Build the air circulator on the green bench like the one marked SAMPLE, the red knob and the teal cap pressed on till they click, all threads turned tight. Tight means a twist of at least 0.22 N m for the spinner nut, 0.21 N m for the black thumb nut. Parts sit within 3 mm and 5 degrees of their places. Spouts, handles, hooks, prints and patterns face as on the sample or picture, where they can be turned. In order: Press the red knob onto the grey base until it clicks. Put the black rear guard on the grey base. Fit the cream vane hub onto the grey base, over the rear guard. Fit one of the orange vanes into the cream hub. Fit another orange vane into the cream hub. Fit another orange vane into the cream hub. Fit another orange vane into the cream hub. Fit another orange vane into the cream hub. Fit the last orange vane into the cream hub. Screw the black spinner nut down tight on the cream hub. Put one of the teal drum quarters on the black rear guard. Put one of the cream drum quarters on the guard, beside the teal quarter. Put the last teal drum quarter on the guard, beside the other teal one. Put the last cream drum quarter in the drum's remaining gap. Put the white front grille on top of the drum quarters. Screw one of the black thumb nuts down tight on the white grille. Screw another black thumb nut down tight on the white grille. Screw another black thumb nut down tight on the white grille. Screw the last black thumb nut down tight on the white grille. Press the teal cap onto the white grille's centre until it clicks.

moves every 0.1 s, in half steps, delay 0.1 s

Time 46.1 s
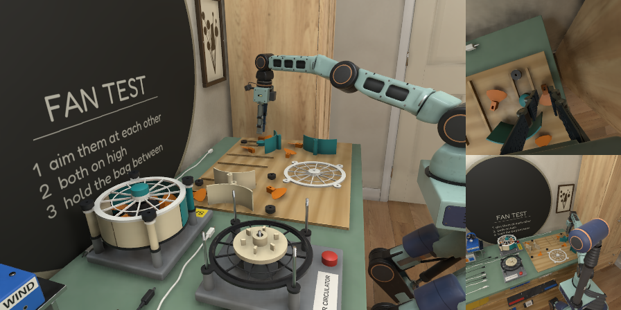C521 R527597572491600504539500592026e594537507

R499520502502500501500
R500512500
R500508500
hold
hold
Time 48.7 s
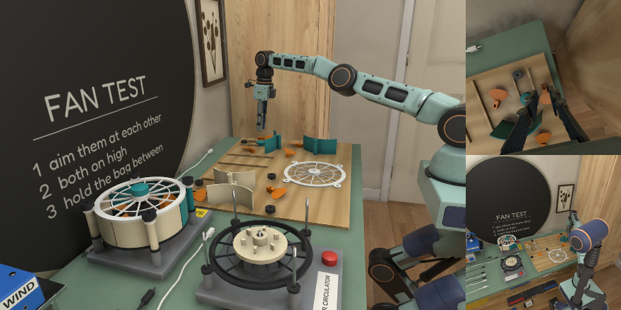C521 R526591572491599504539500592026e592539507

R500510500
R500504500
hold
hold
R500510500
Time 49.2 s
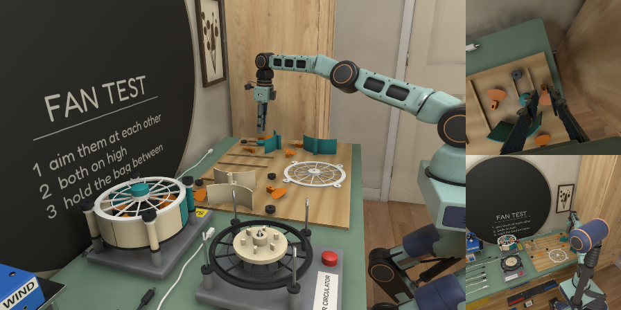C521 R526593572491599504538500592026e593537507

R499522502500502500500
R501530503
R502534501
R500524500
R498516499
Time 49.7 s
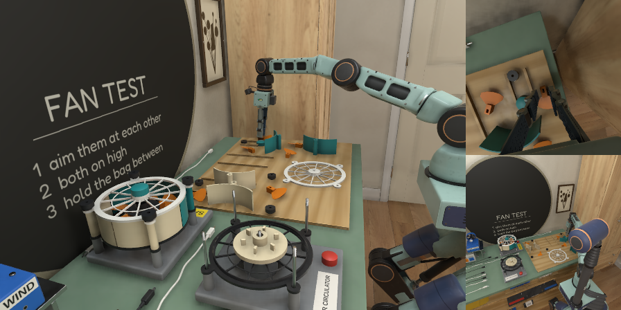C521 R527600573491599504539500592026e595535508

R500510500
R499506502
hold
hold
hold
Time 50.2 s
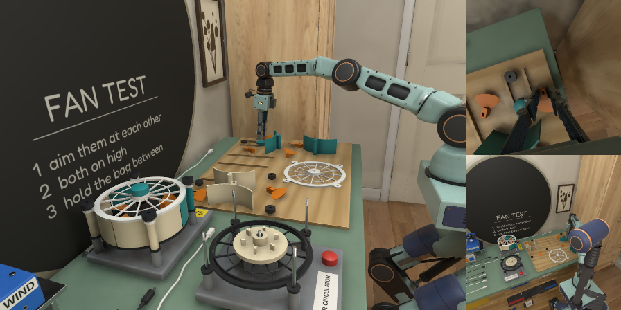C521 R526602573491599504539500592026e595536508

R501500498500500500474
hold
R500500500
hold
R500500500
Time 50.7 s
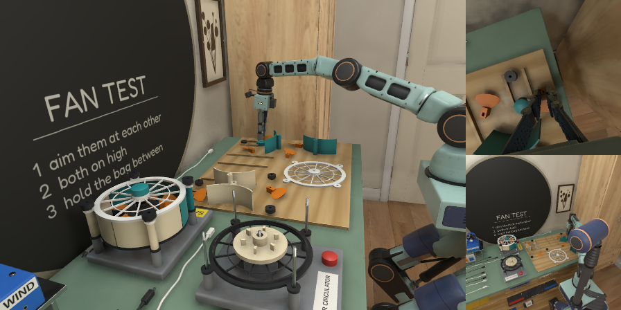C521 R526602573491599504539500592013e595536508

hold
hold
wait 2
R500486500
R500470500
R500460500
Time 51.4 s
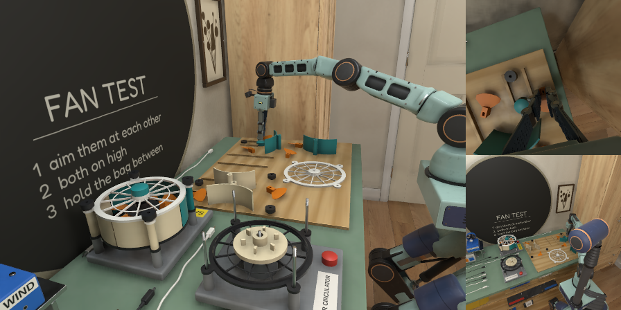C521 R526600573491599504539500592013e595535508

R500460500
R502462501e468550490
R503472499e469556489
Re485530493
hold
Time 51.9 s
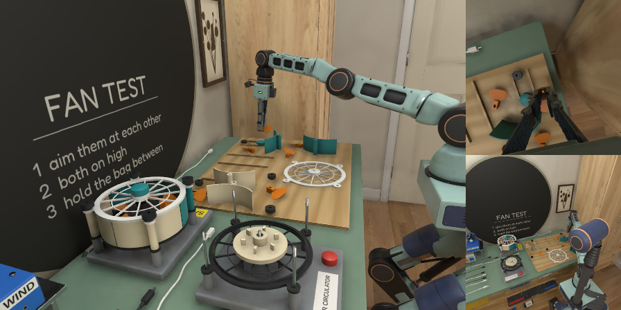C521 R526590573490599504539500592013e589545506

hold
R500498500
R500498500
hold
hold
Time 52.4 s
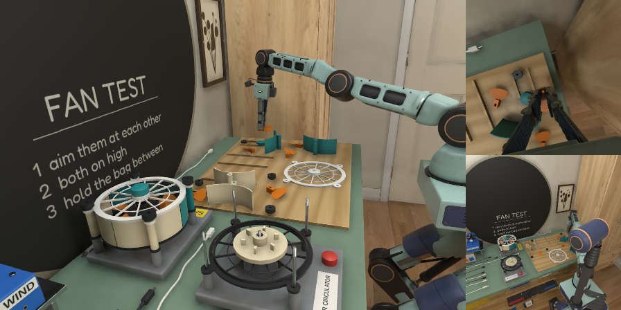C521 R527590572491599504539500592013e589544506

R501488498e514468499
R501486498e519460500
Re510480499
hold
R500500500
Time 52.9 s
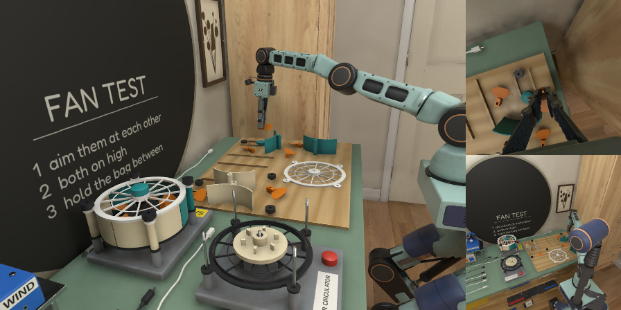C521 R527588572491599504539500592013e591538506

hold
hold
hold
hold
R502488497
R502484497
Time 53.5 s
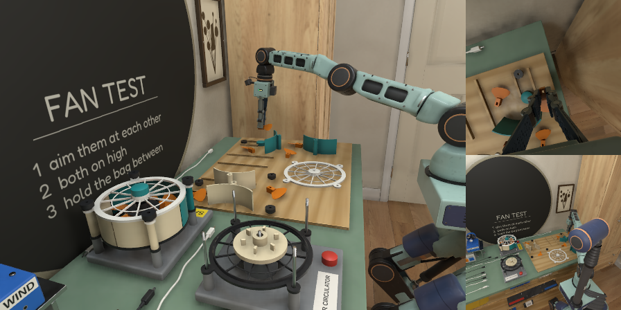C521 R527588572491599504539500592013e591538506

hold
hold
hold
hold
hold
R500494500e507484497
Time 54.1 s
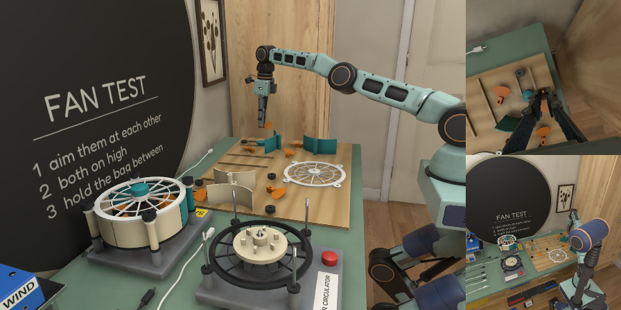C521 R527586572491599504539500592013e591538506

R500480500e505470499
R500464500e503460499
R499454502e502454501
R500446500e498460499
R500440500e495462497
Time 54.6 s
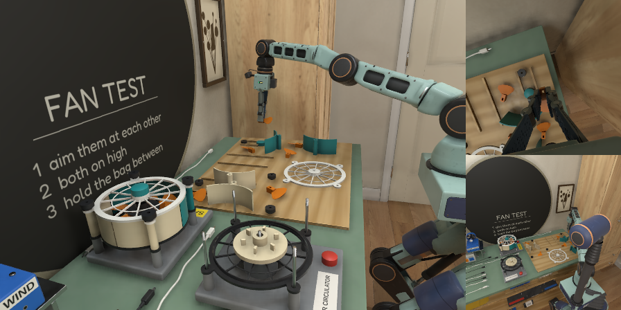C521 R527576572490599505539500592013e592528506

R500448500e497460498
R500456500e500456500
R499460502e500456500
R499458502e500456500
R500454500e500454500
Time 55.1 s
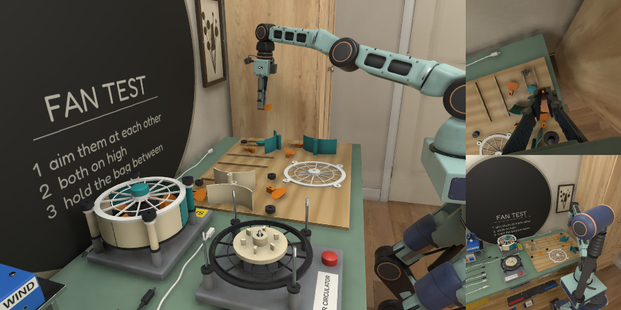C521 R527564572490599505539499592013e591516506

R498456499e500456500
R497462501e502454501
R499472502e506450501
R499486502e507470500
Re502492497
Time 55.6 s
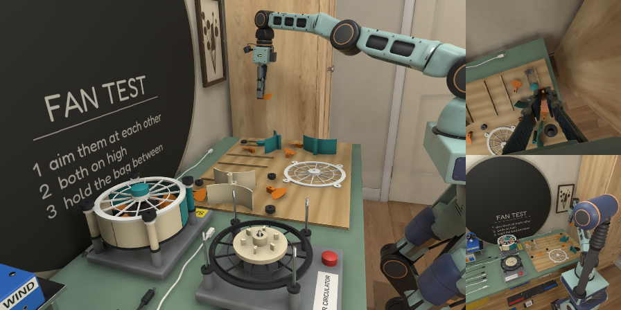C521 R527554572491599504539500592013e592504506

Re503504499
R500496500e503500499
Re503498499
Re501502498
Re501502498
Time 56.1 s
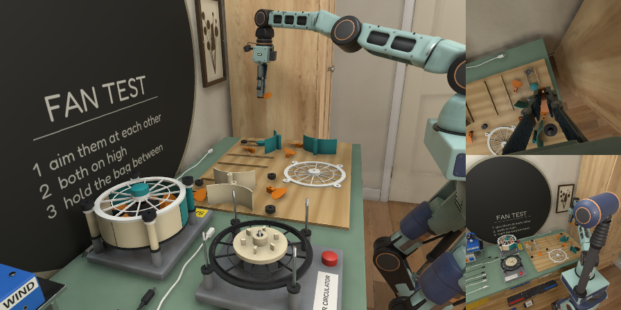C521 R527554572490599504539500592013e592504506

hold
R498492492
R498482480
R498472461502496501500
R496470437502494501500
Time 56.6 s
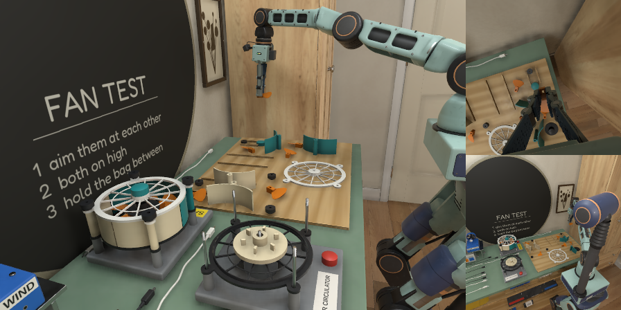C521 R527552569491599504539499592013e596493505

R496472418500494500500
R496476402498492499500
R497480393498490499500
R495482387498490499500e531432456
R495486387498490499500e526444457
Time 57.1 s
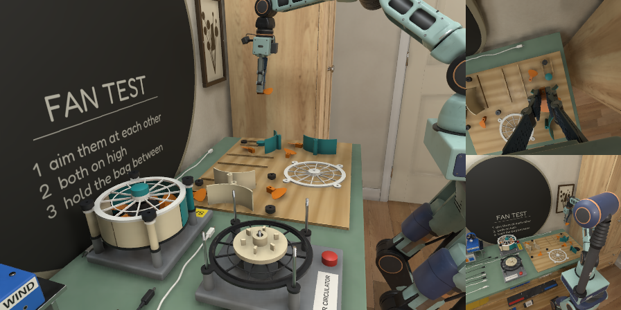C521 R525545541490599505531498595013e607468492

R496490390498492499500e521454454
R494490389497492501500
R494490389498490499500
R495492392498490499500
R493494388498490499500
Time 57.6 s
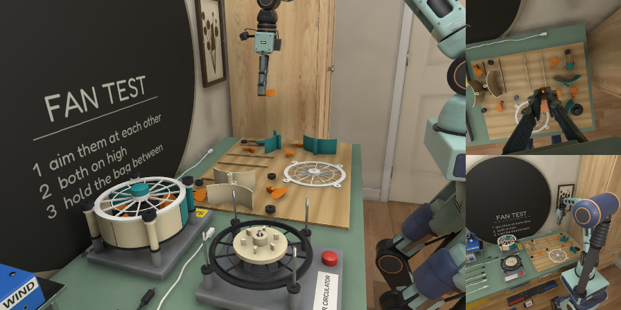C521 R524542510490599504523499597013e612457479

R493494391498490499500
R495496392498492499500
R496498390498492499500
R494500389500490500500
R493500388499490502500
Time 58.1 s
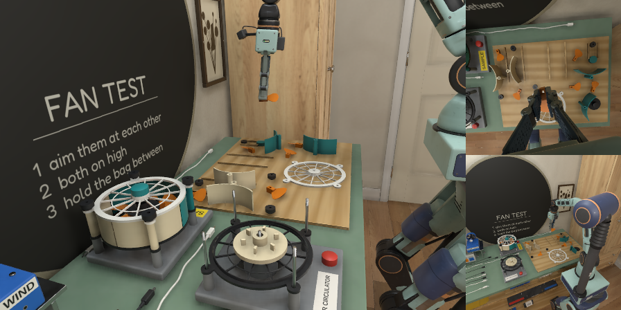C521 R522542480490599503514499599013e613451467

R494502389498490499500e497492475
R496502390498492499500e493496477
R495506392498492499500
R494506389499490502500
R494508389499490502500
